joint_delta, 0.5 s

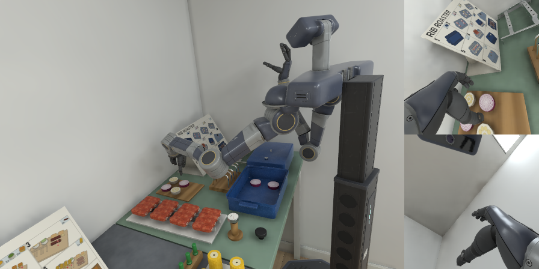R joints -35 18 25 133 -8 25 12, 336 -154 630, 66 14 74, -69 -27 67, 96, tips 15 -12 123, 21 106 124, 4 106 125, -13 107 122, -28 104 102. L joints 50 64 -66 55 81 -66 -46, 617 333 109, 0 0 -100, -77 64 0, 72, tips 15 -3 125, 24 -90 125, 6 -90 126, -10 -40 66, -22 -40 59. Torso joints 686. Base. Camera -374 971 694, 73 -60 -33, -66 -74 -13

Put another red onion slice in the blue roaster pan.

R500500500501500500500500t500500500i500500500r500500500 L487463501464489534461499t500500500i500500500m500500500r500500500l501500500 B500500500
